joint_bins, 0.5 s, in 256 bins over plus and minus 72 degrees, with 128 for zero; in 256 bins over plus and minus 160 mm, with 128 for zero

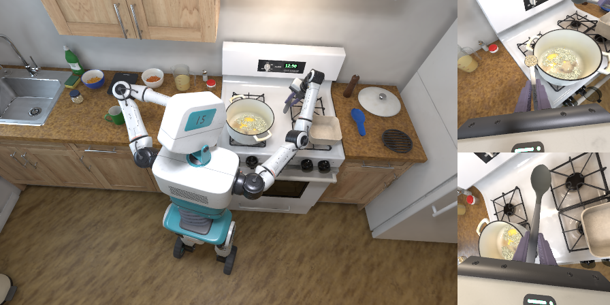R joints 92 29 -38 41 -114 109 22, 640 -311 1154, 21 32 -93, -18 -92 -36, 23. L joints 126 38 -97 132 -100 75 83, 438 72 1144, 63 -17 -75, -26 -97 0, 13. Torso joints 392. Base. Camera -464 -267 2216, 54 14 -83, 29 -96 2

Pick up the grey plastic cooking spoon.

143 125 129 104 138 138 165 2 128 128 128 128 128 128 128 1 128 128 128 128
